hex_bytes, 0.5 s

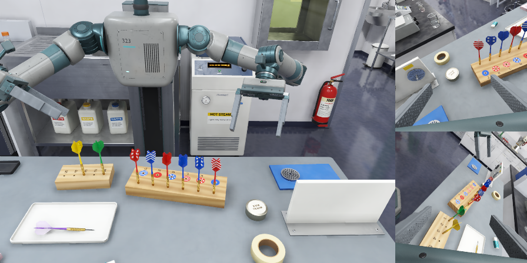R -376 374 685, 81 58 -1, 29 -42 -86, 128. L 186 432 711, -23 66 -72, -92 9 38, 128. Camera 616, 2 53 85, 100 -3 0

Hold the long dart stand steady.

7FD7FD7FE8008008000008699D1AAE84A771663000
